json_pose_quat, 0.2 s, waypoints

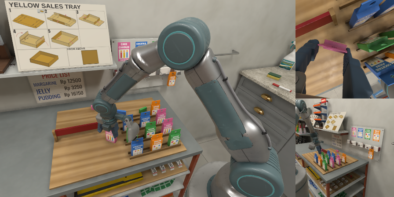R 514 254 885, 16 -18 -97, -76 -65 0, 68. Base. Camera -40 434 1507, 69 -44 -57, -49 -87 7
{"arm": {"position": [0.514, 0.254, 0.885], "rotation": [0.049, 0.902, -0.414, 0.111], "gripper": 0.068}, "base": [0.000, 0.000, 0.000]}

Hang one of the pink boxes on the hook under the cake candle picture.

{"arm": {"position": [0.514, 0.254, 0.887], "rotation": [0.047, 0.901, -0.418, 0.112], "gripper": 0.052}, "base": [0.001, -0.001, 0.000]}
